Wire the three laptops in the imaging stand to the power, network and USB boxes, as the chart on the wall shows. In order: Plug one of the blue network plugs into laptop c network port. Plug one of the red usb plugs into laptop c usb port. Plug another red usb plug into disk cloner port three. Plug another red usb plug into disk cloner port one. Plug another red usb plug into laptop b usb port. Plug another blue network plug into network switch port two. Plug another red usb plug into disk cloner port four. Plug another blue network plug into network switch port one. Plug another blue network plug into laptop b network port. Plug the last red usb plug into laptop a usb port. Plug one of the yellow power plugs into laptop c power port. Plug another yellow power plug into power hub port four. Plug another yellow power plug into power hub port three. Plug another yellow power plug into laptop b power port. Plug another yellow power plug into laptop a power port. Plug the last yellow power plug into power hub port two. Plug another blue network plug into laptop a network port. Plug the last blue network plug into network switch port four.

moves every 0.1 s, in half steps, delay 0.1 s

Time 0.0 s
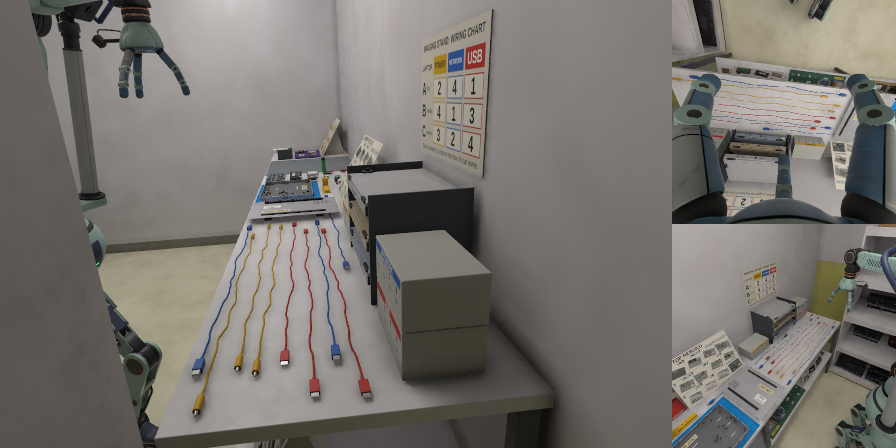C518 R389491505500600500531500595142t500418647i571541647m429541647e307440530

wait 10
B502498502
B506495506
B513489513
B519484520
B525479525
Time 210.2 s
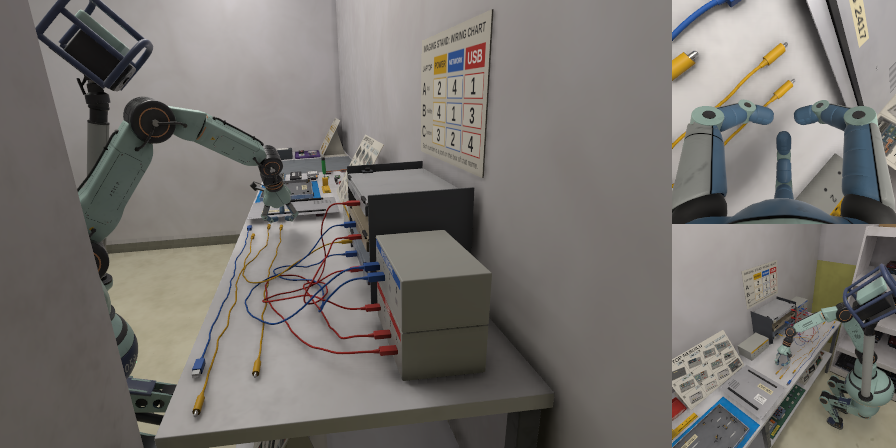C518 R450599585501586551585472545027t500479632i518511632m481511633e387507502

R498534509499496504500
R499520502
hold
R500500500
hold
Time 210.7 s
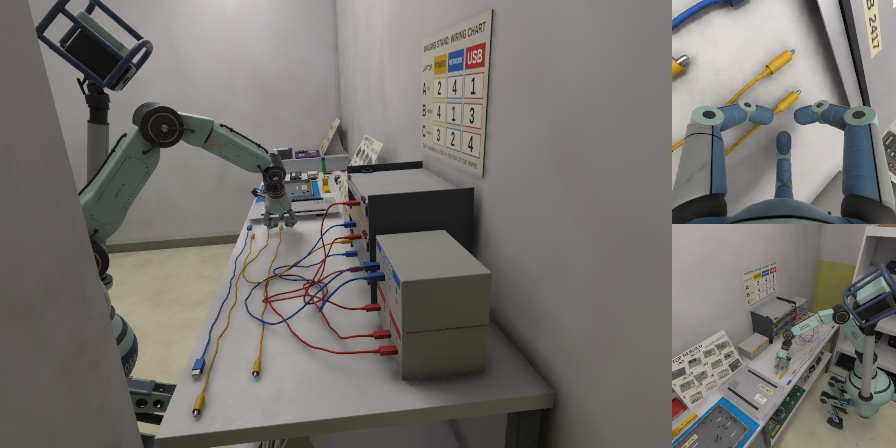C518 R449604587497586551584474548027t500479632i518511632m481511633e391511505

Rt500506500i496498500m504498500
R499504502500498500500
R497508503i496497500m504498500
R496508505t500499500i499499499m502499499
R495508503t500502499i496498498m504497498
R495510503t500500499i498499499m502499499
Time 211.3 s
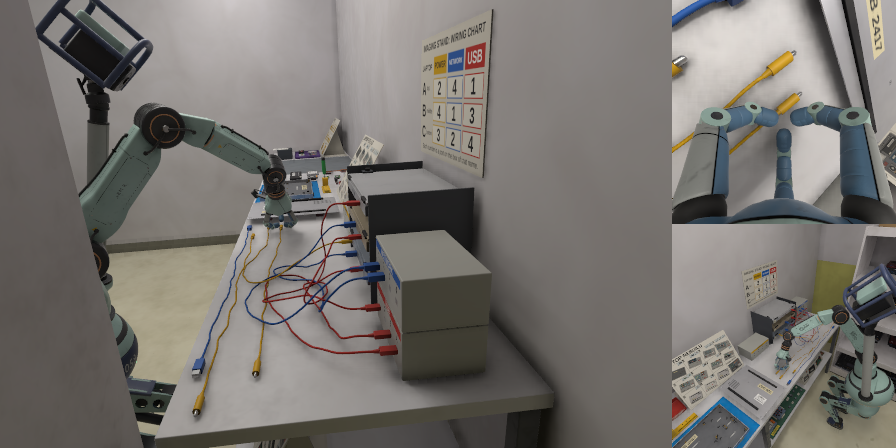C518 R448605587497586551583474549017t500484632i514508632m485509633e391511506

R497510503t500503499i496498498m504498498
R497510503t500499501i501501501m499501501
R499510502t500501500i498499499m502499499
R499510502t500500501i502501502m499500502
R500510500t500500501
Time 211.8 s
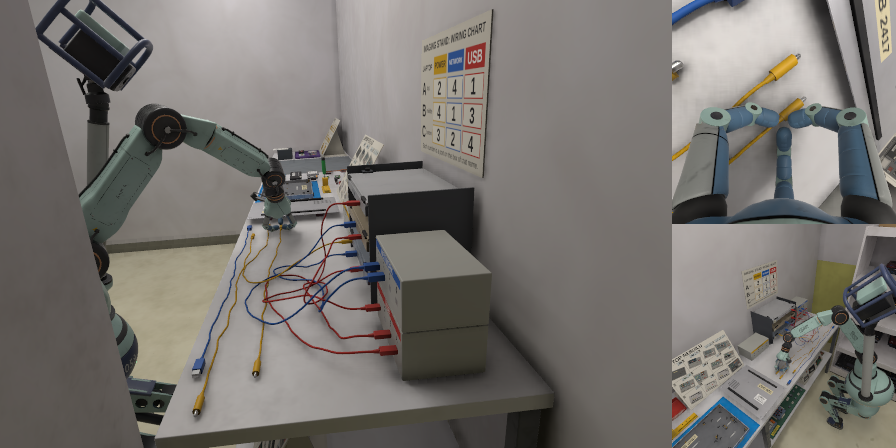C518 R448608588497586551583474549013t500485632i512507631m488507631e392512507

R500510500
R500508500
R500508500
hold
hold
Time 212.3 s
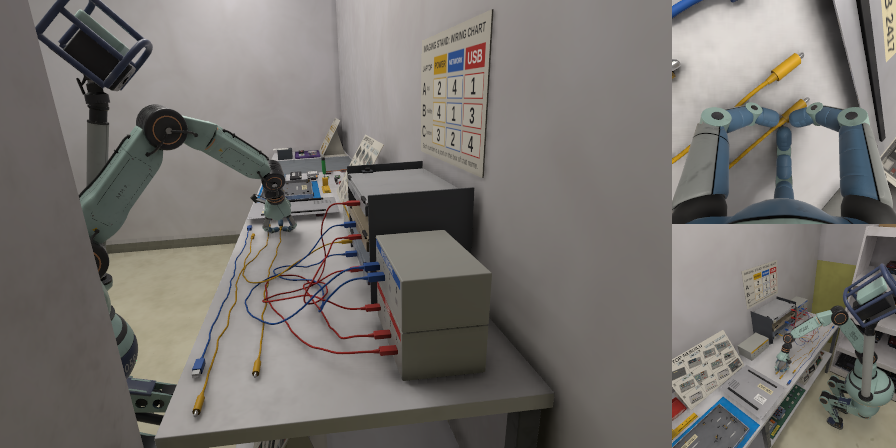C518 R448609588497586551583474549014t500485632i513508632m487507633e392512507

R500510500t500505500i501501501m504497500
R499512502
Rt500505500m504497500
Rt500499500i501500501m504497500
Rt500501499i499499500m502498498
R502508501t500503498i496498499m504497497
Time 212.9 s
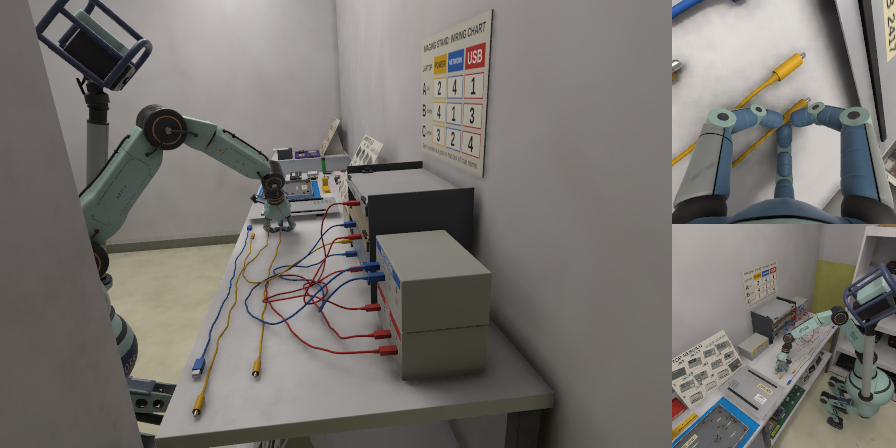C518 R447610588497586551583474549009t500489632i514508631m492505633e392512507

R500502503i496498499
R500494503m504497497
R502482501
R500472500t500503498
R500468497t500504498i497499499m505496496
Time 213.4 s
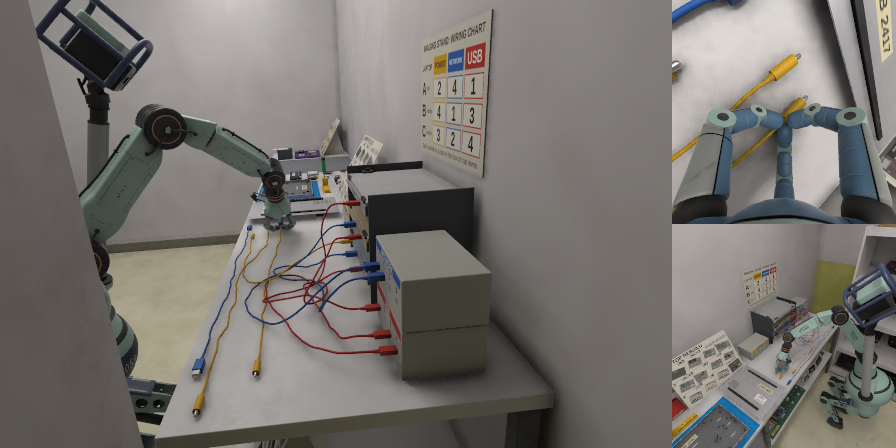C518 R448607588497586551583474549006t500490632i511506630m492505632e392512507

R500470497m506496496
R501480498t500505497
Ri497498499
Rm506495495
Rt500505497m506495495
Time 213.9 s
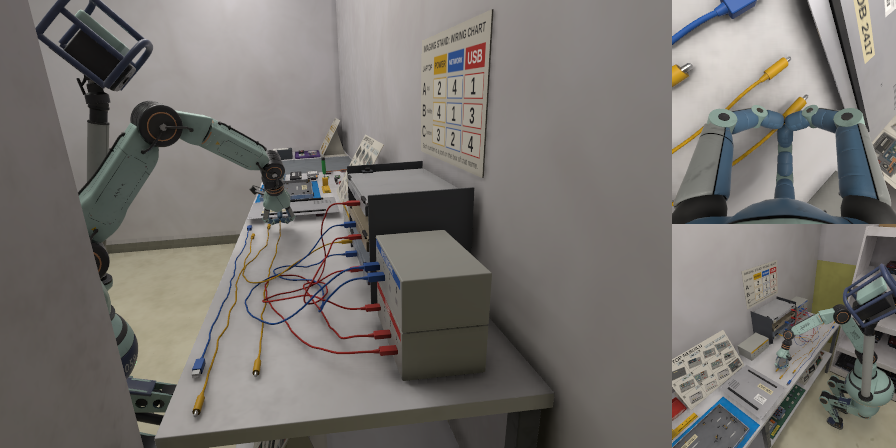C518 R448602588497586551583474549003t500491632i508505629m493506633e390510505

R500498500
R503488497503502497500
R504476495505506497500
R505470494511512496500
R505470494515516497500
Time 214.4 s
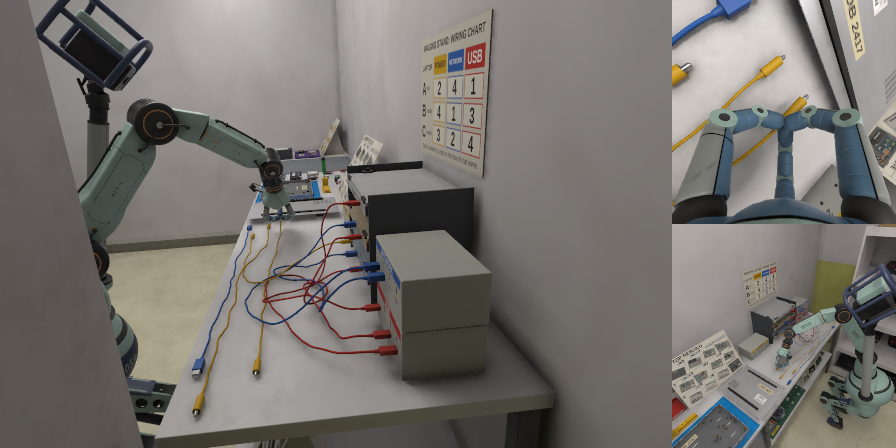C518 R448599587500585553584471546002t500491632i508504629m493506633e389509504

R506466492519522495500
R508462491522526495500
R510460488521528494500
R514464486518528494500
R518468484518530494500
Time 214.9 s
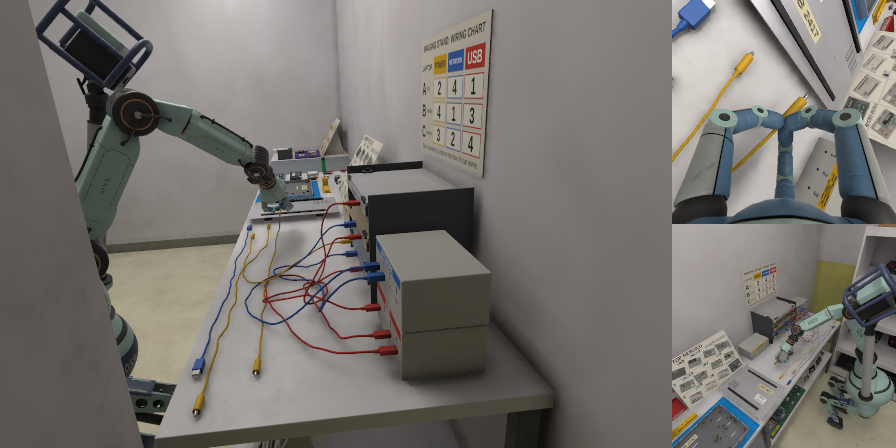C518 R451588585517573566590461520002t500491632i508504629m493506633e381502496

R522472479515532494500
R527480473512534495500
R530490473509536495500
R533500473507536498500
R536504472504536498500t500506496i498499499m507494494
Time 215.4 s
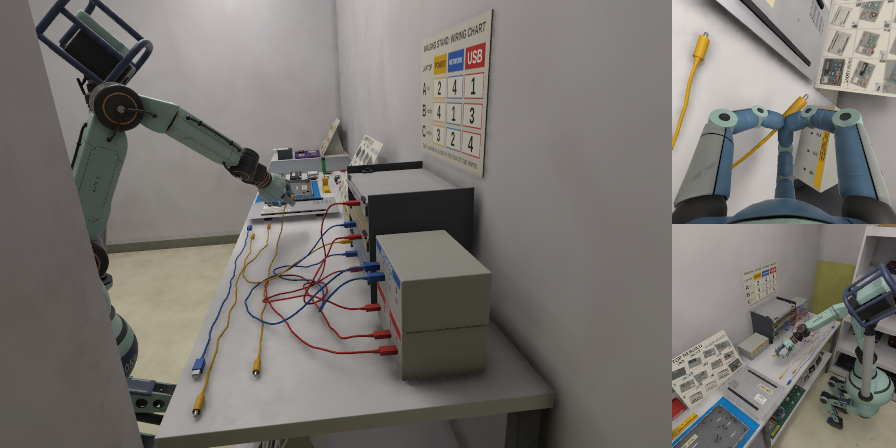C518 R459583579541564565589456486002t500491632i508504629m493506633e375498491

R536508472503536500500t500505497i499500500m506494495
R533512473502536501500i499499500m507494495
R533516473500538503500i499500500
R533518473497536503500t500506497i499499500
R531522471495536506500t500506496i498499499m508493494
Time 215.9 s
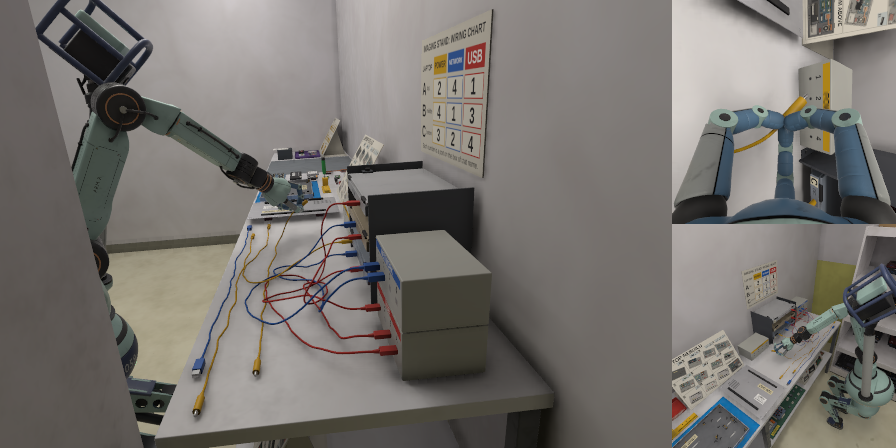C518 R469586571560563549580458456002t500491633i507504629m493506633e376499492

R531524471494536511500t500507496i497498498m509492493
R530524473493536512500m509493493
R529524474493534512500t500506496i499499499m507493494
R529524477494532513500i498499499m508493494
R529524477496532515500m507493494
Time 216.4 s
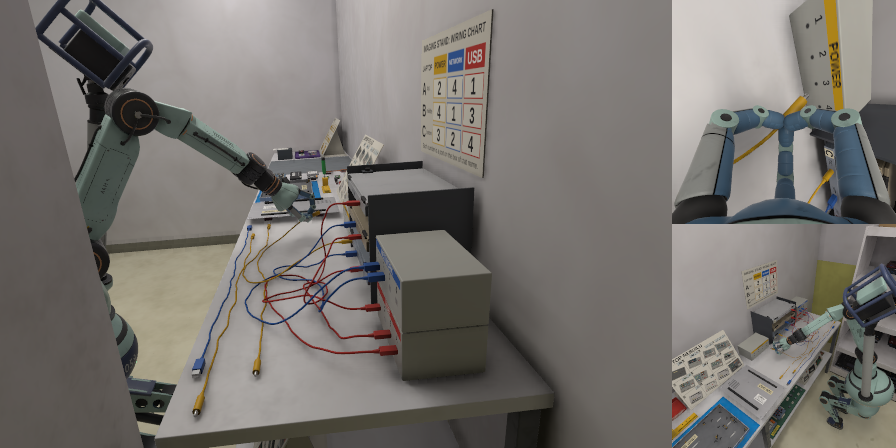C518 R477593563565572525566462435001t500492633i507504629m493507633e380502497

R529522480496532515500
R527518483497528513500
R527516486499526514500
R527514489500522513500
R529514490501518508500
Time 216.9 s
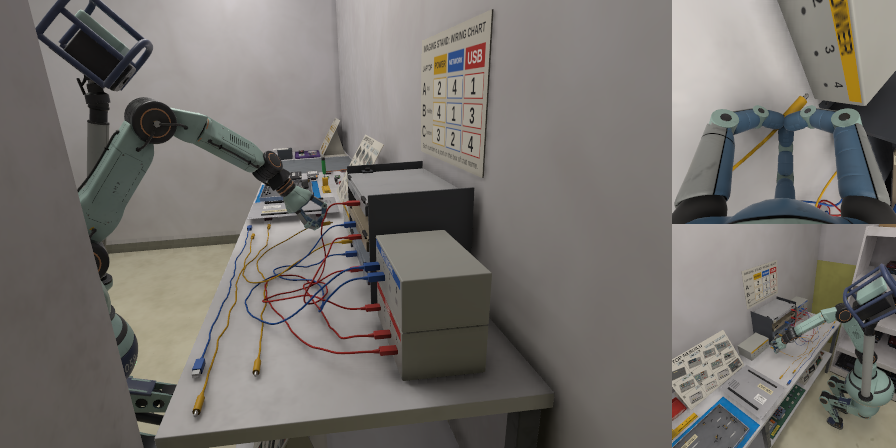C518 R485598557559581507552469420001t500492633i507504629m493507633e388508503

R533512491499514504500
R534510494500508500500
R530506499501504498500
R517502501
R506502499
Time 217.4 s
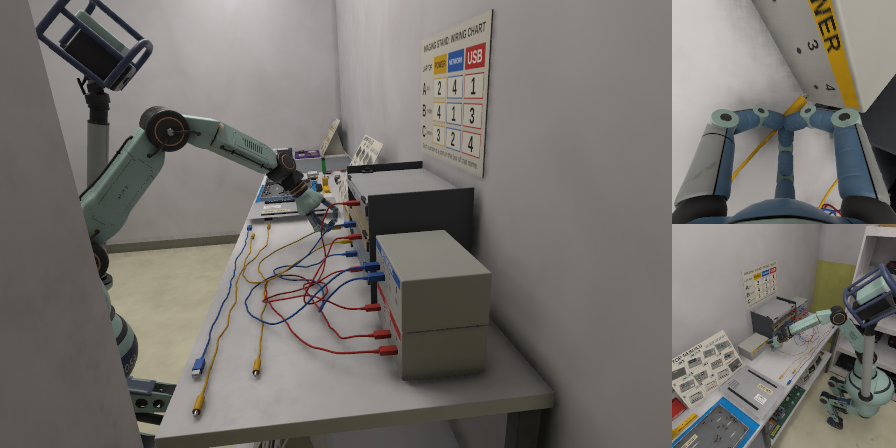C518 R493601556557582502545471416001t500492633i507504629m493507633e394513506

hold
R500498500
hold
R504498501
R510498500
R513498500
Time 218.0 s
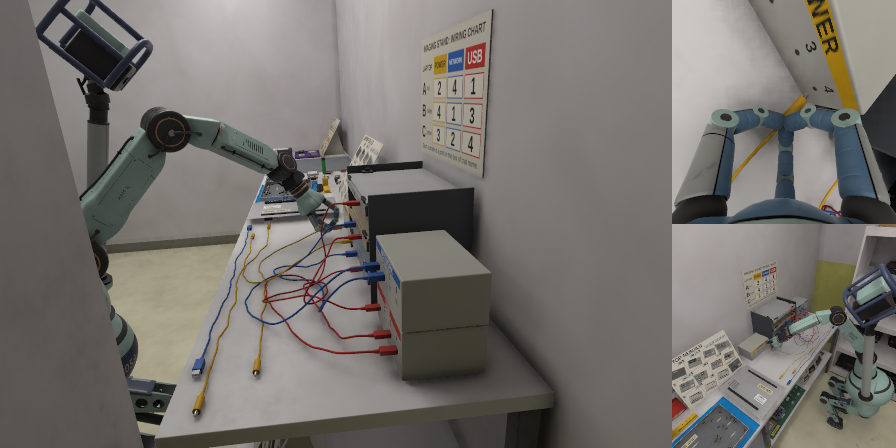C518 R493601556557582502545471416001t500492633i507504629m493507633e394514507

R510498500
R508498499
R507504498
R508508496
R508508496
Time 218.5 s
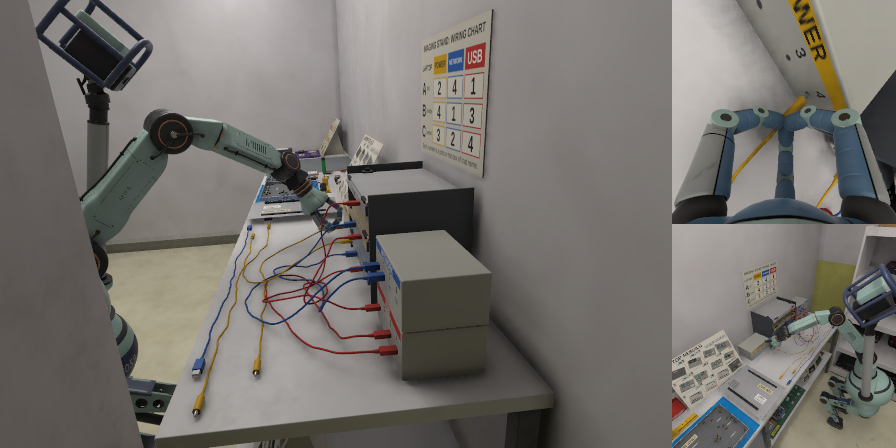C518 R496601555557582502545471416001t500492633i507504629m493507633e396515507

R506504499500502500500
R505498504501504498500
R508498506501508498500
R511498506501510498500t500507496i497499499m509492493
R513500506t500508495i496498498m510492492
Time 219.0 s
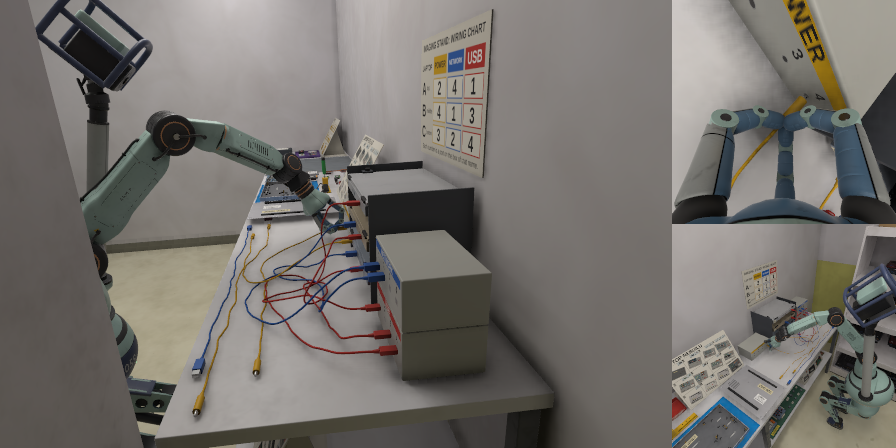C518 R497602556557582500542471414001t500492633i507504629m493506633e397517508

R514500501500502497500
R516500500
R517500501i496498497
R514500501
R513500500
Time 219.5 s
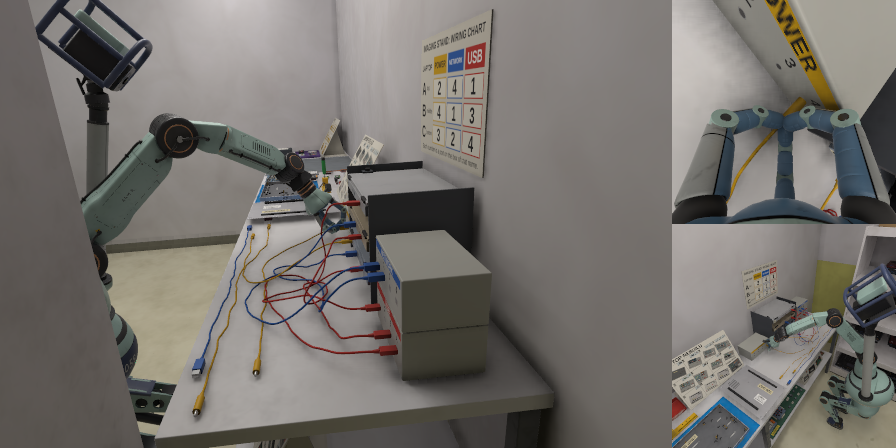C518 R499601556558581499539471413001t500492633i507504629m493506634e398518509

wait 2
R501500498i497498498
R487498497t500502497i501500500m505495495
R467486496t500493499i507504502m495501498
R450472498t500487500i511507503m488504499
R441466509500490497500t500487501
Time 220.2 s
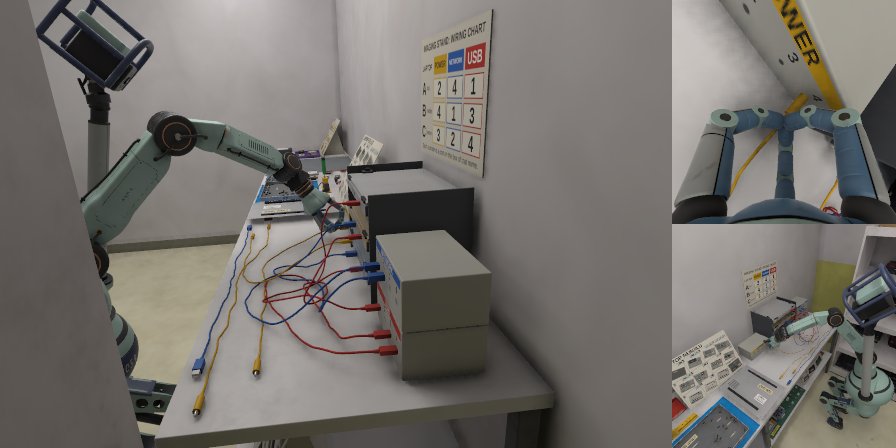C518 R496600556558581499539471413002t500491632i509504630m494505632e396515508

R439474520498478493500t500493500
R442486527496466486500t500498500
R445496529497456482500
R446502531501450483500
R446502534504448485500
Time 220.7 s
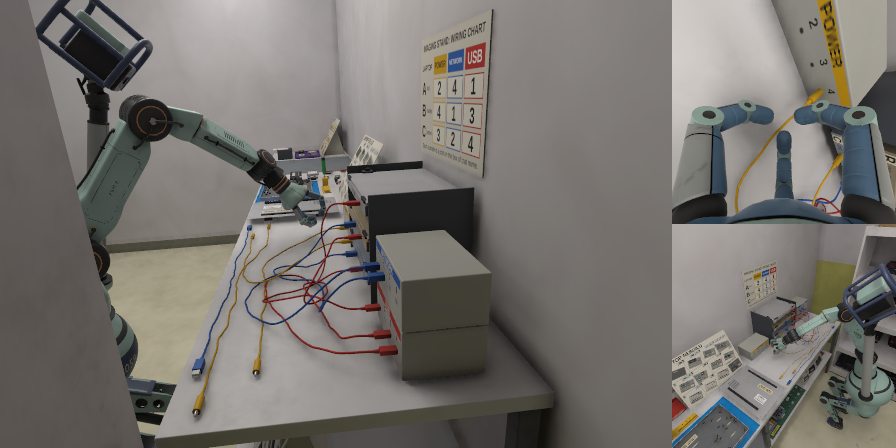C518 R481594561565575512556464425026t500479633i518511633m482511633e384505502

R446502534505446488500
R446502534504444493500
R445502535504444498500
R447502536503444500500
R448500535500444503500
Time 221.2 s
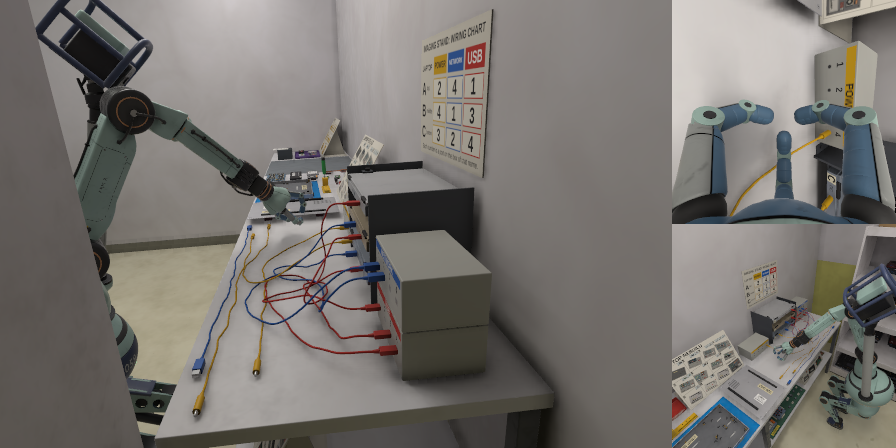C518 R465595572557568546582459459026t500479633i518511633m482511633e378501495

R448502535496444505500
R449504533491446508500
R452502533488446508500
R455504533484448507500
R459504531482452506500
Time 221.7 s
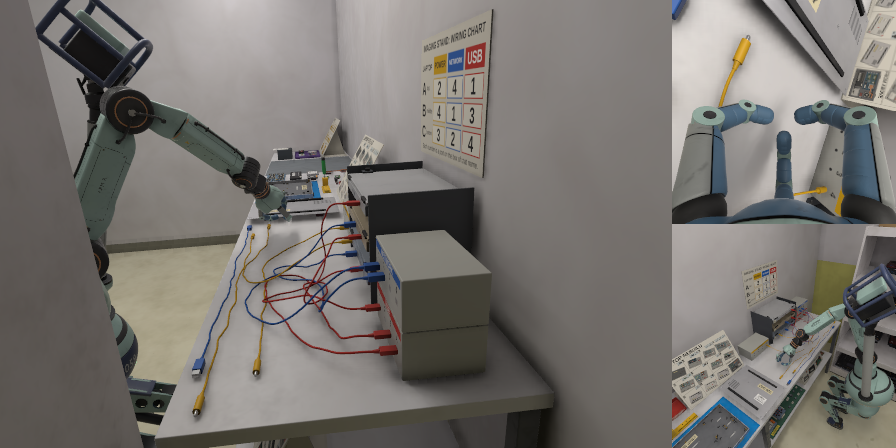C518 R450595582525573563592462507026t500479633i518511633m482511633e379501495

R466508529481458505500
R471512526482464503500
R475520521485474503500
R478528518486482504500
R487530510491490505500
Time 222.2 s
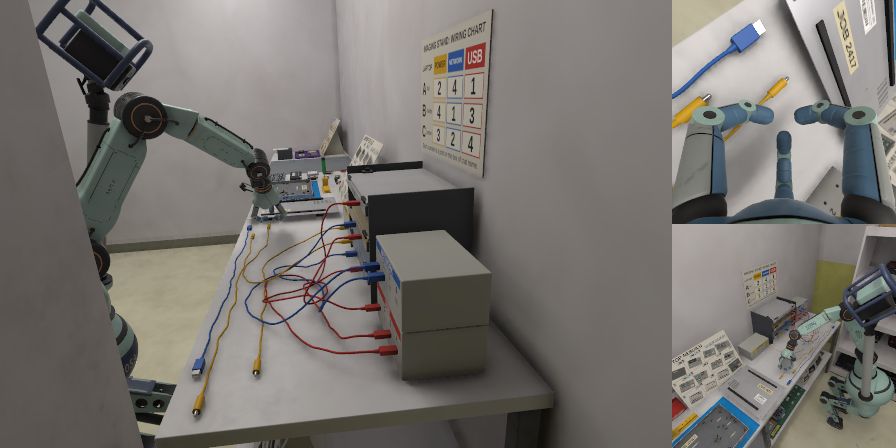C518 R440599588501584555584470545026t500479633i518511633m482511633e384505502

R496528505496496505500
R499516502
hold
R500500500
hold
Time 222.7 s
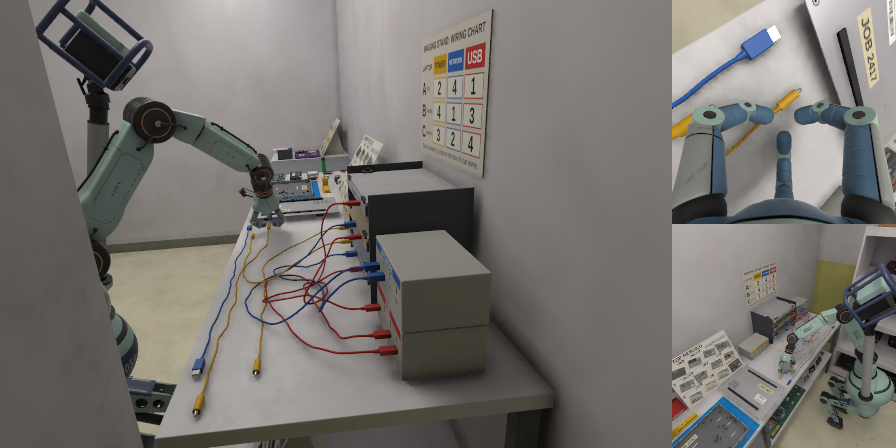C518 R438604590496586551583475550026t500479633i518511633m482511633e386508505

R500502500t500506500i496497500m504497500
R499504502
R496506505498500499500i496497500m504497500
R495508506t500501499i498499499m502499499
R495508506498498499500t500503498i495497497m505498497
R496508505t500500499i498499499m502499499
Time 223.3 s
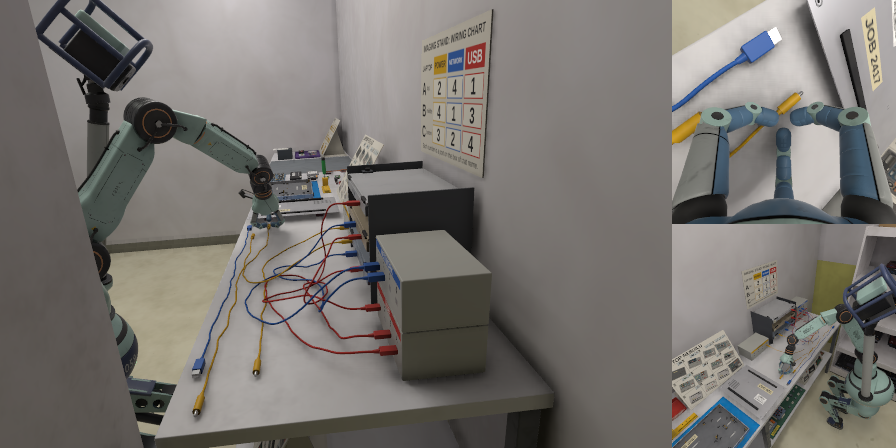C518 R437606591496586550583475550016t500485632i514508632m486508632e387508506

R496508505t500502499i495498498m504498498
R497510503t500499502i501501502m499501502
R497510503
R499510502t500499501
R500510500
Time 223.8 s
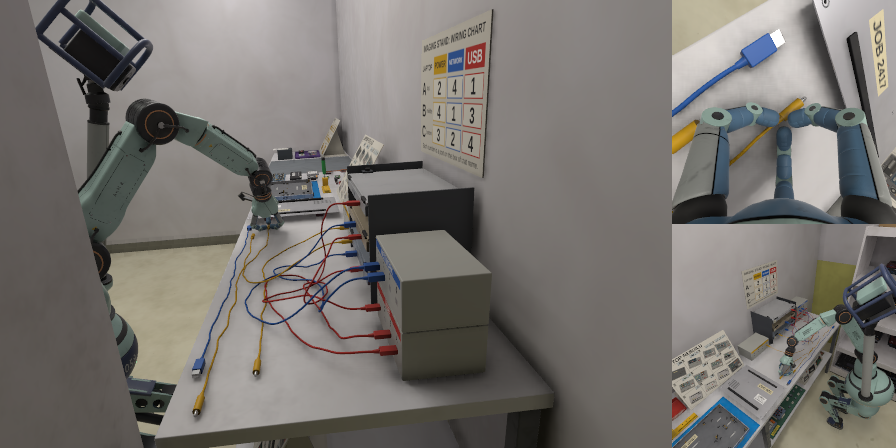C518 R436608592496587550582475551013t500485633i512507632m488507632e387509507

R500510500i501500500
R500510500
hold
hold
R500510500t500505500i501501501m504497500
hold
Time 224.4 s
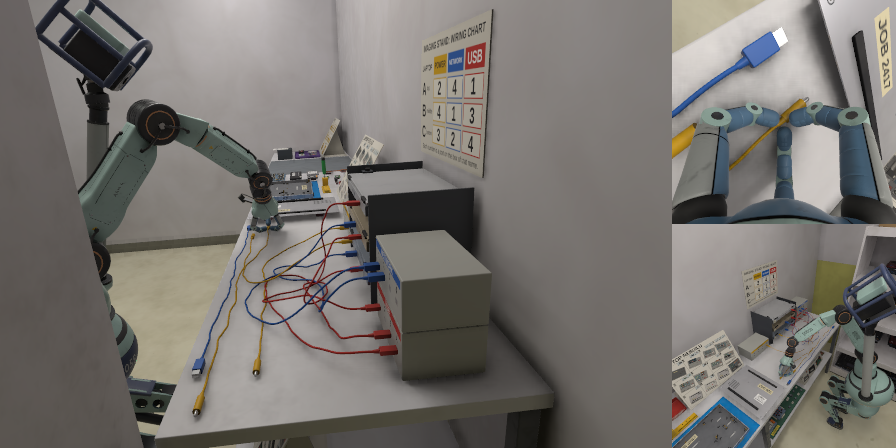C518 R436609592496586550582474551014t500485632i514507632m488508633e388509507

R500510500m504497500
Rt500499500m504497500
Ri501500501m502498500
Rt500502498i498498499m503498497
R502502501t500504498i496498498m504497496
R500494500
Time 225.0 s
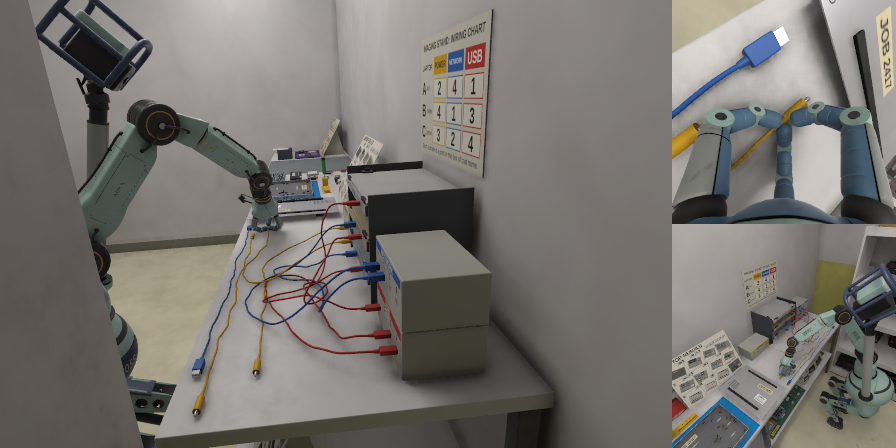C518 R436610591496587550583475551009t500489632i515508631m493505632e388509507

R500482500
R500472500
R500468500t500504498i497499499m505496496
R500470497
R500480497i497499499
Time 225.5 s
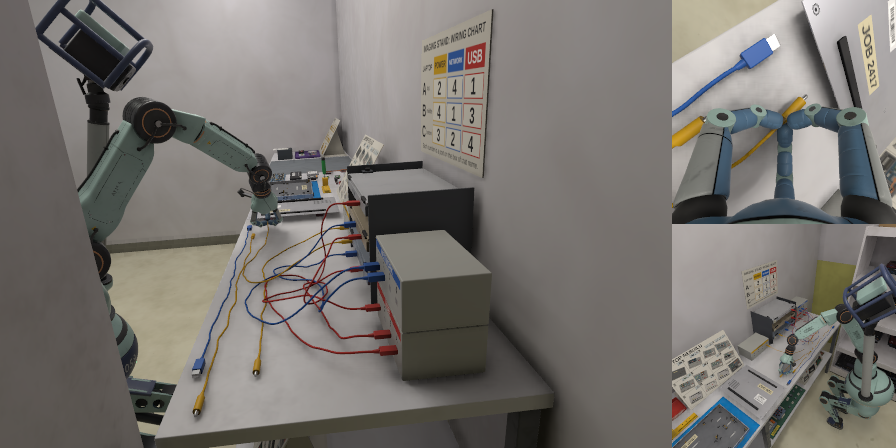C518 R436604591496587550582474551005t500490632i511506629m493505632e386508506

hold
hold
hold
R512492495498504499500
R522486489498510499500t500505497i500499500m506495495
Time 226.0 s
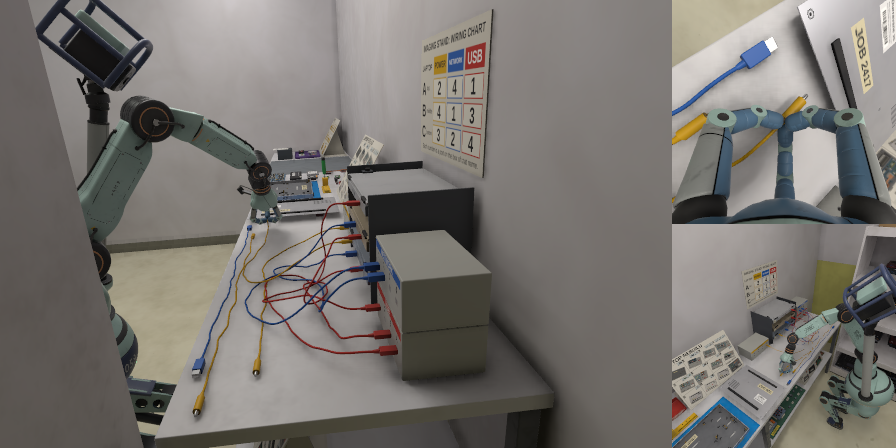C518 R436602591496587550582475551003t500490632i508505629m493506632e385507505

R526482488496518499500
R527480486494524501500
R530478486494528501500
R531478484493532499500
R534476484493534499500
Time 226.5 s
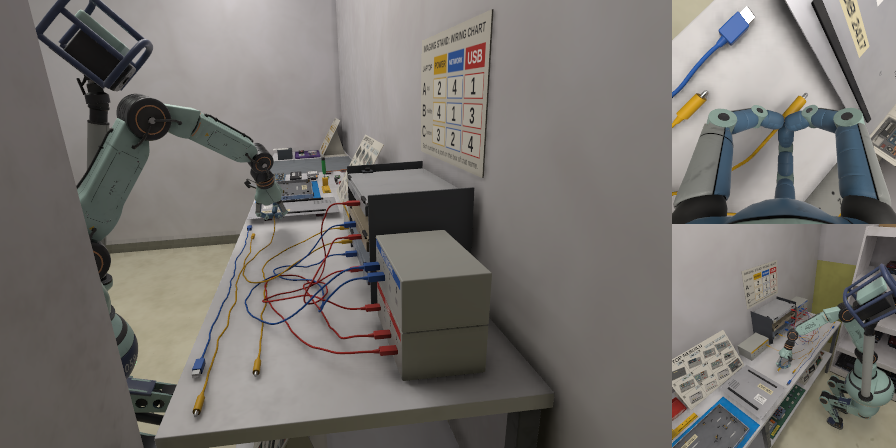C518 R444597587506589546591476534003t500491632i509505628m494506632e384506503

R534476484493536499500
R535478482496536499500
R535480482497538497500
R535484482497538497500
R534488484497536497500
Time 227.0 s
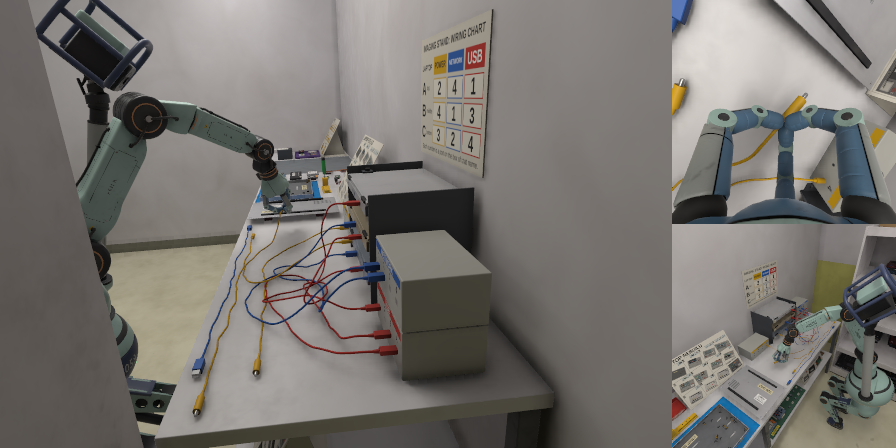C518 R454591582521591537597477502003t500491632i509505628m494506632e383504502

R537492484497536497500
R538496482497536497500
R537500481500536497500
R537504481501536496500
R537510481499536494500
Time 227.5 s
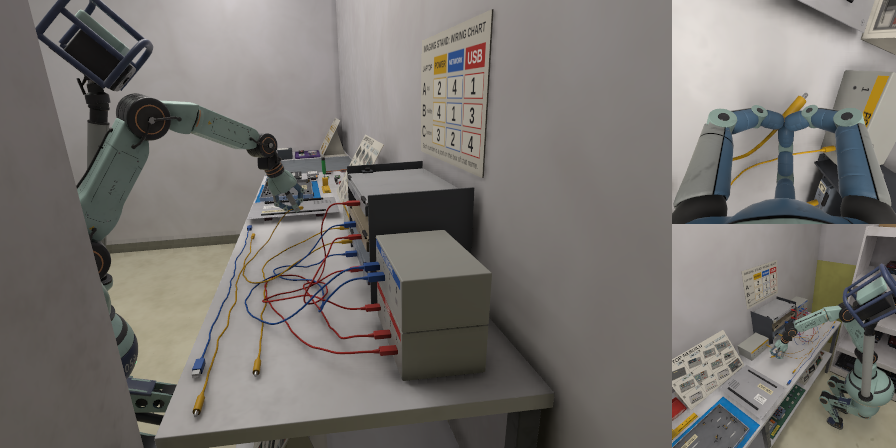C518 R464590577533590527592475470003t500491632i509505628m494506632e384505503

R537514484499538494500
R536516485501538496500t500505497i498499500m507494495
R534518484502536494500t500506497i497499499m507493494
R535520482502536494500t500505497i498499500
R537520484504536493500m507493495
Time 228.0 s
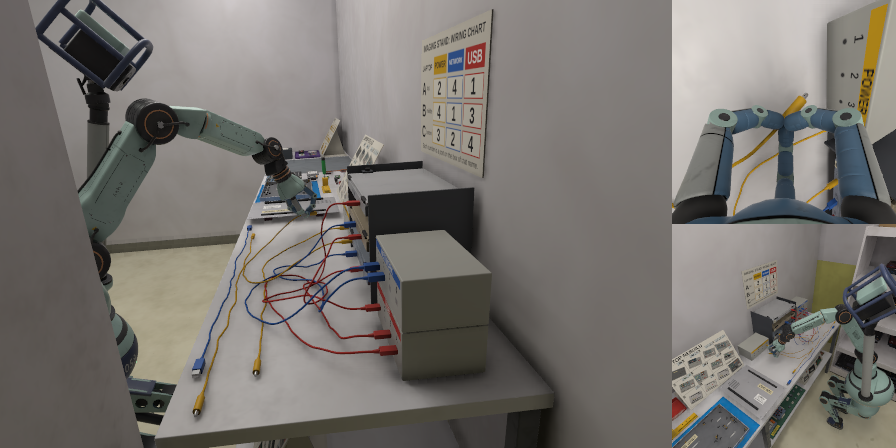C518 R475594572544588514575472441002t500491632i508504629m494506633e387509506

R534520487505534491500t500505497i499500500m506494495
R533518488505530491500m507493495
R529516490505526491500
R528514492505522491500
R531512494504518493500
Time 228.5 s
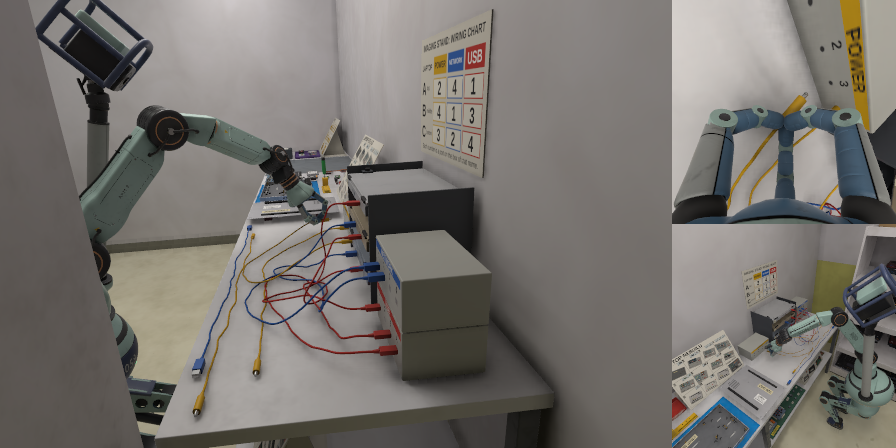C518 R484599568553585504553470421002t500491633i508504629m494506633e391513510

R535510495505514494500t500506497
R534510497504510495500
R528506500501506496500
R517504501t500505497i499500500m506494495
Rt500504498i500500501m505494496
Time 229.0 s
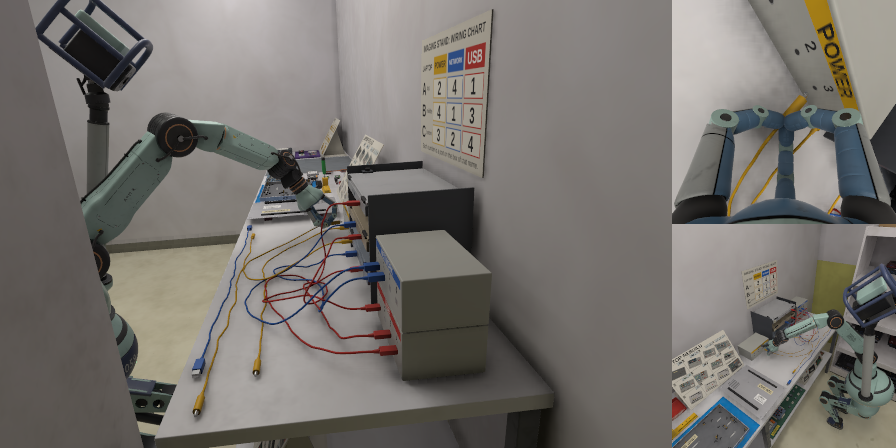C518 R492601568557582501544471415002t500492633i508504629m494507634e396518513

hold
Rt500505497i499500500m506493495
Rt500506495i497499498m508492493
R503498500t500505497i499500500m505494495
R508498499500502500500i499499499m506493494
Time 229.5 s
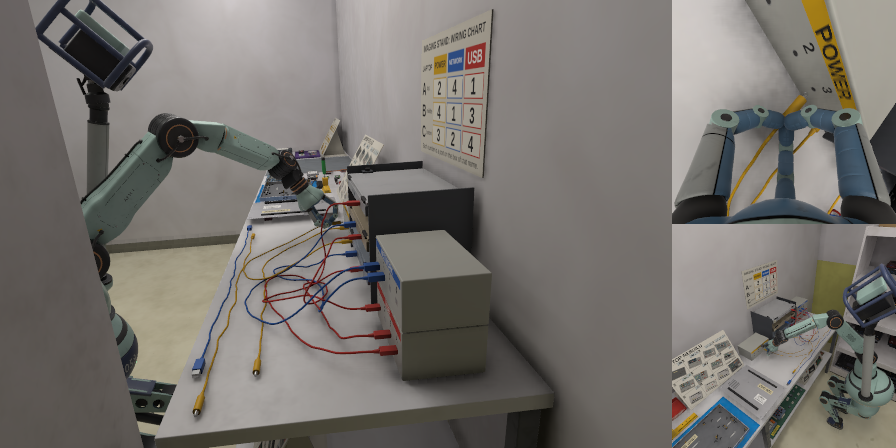C518 R492601568557582501544470415002t500492633i508504630m494507634e396518513

R510498500t500506496i498499499m507493494
R510500500500502500500m508492493
R508502499
R508506496i497499499
R507508495
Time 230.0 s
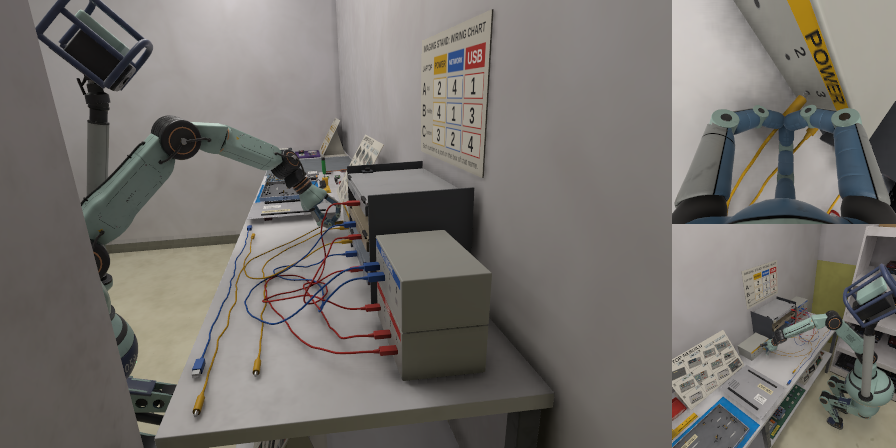C518 R495601567557582500543470414002t500492633i508504630m494507634e397520514

R505506497
R506502499501504498500
R506498505501506498500
R509498508501508498500
R512500507501510498500t500507495i497498498m509492492
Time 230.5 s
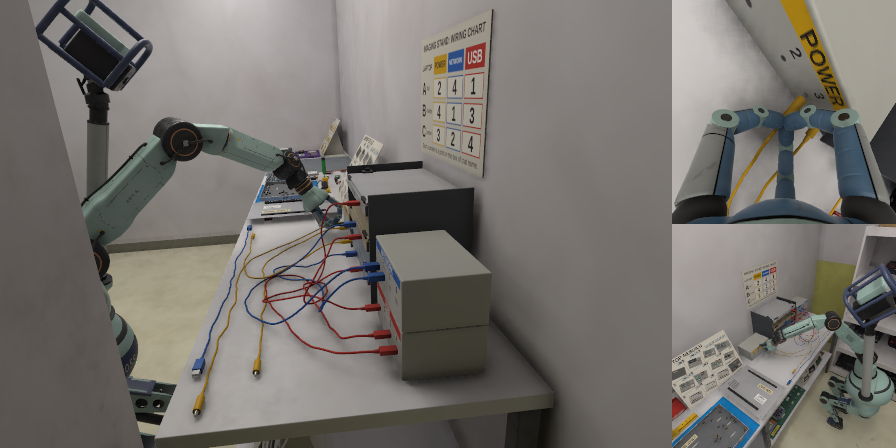C518 R496601567558582499540471413001t500492633i507504630m494507634e398521515

R513500503t500508494i496498497m510491491
R514500501500502500500t500509494i495498497m511491491
R517500501
R517500501
R513500500
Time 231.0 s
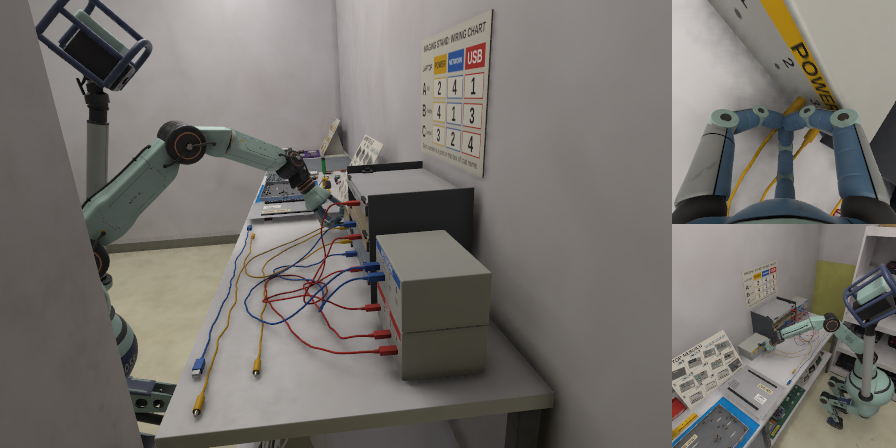C518 R498602568558582497536471411001t500492633i507504630m493506634e399523516

hold
hold
R498500499t500507495i497499498m509492492
R484496497t500499497i503502500m501497495
R464484496t500490499i509506502m491502498
R448468491t500487501i511507503m488504499
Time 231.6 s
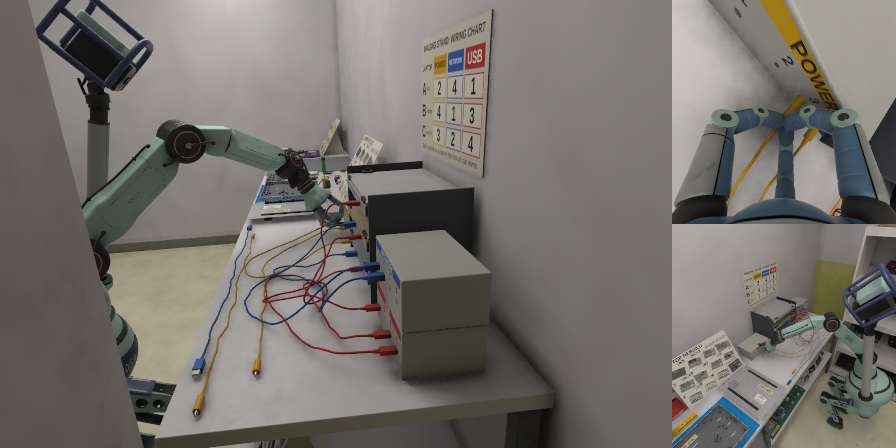C518 R497601568558582497536471411002t500491633i508504630m494507634e399522516

R453466466500504503500t500489501m488506501
R467476439498510506500
R476488416496514507500
R482496402498518509500
R483500398499520507500
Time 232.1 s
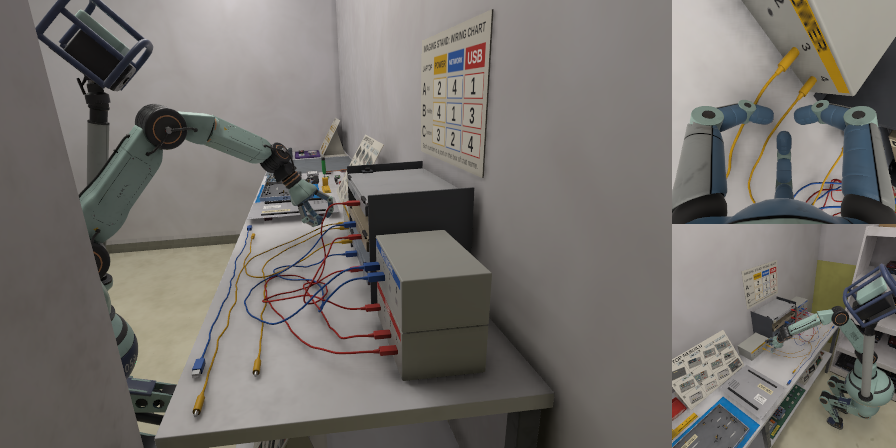C518 R487595556556583493532471410027t500479632i518511633m482511632e391511507

R483500398499520507500
R483500398498522506500
R484500396499522504500
R486500398499524504500
R483500398499524504500
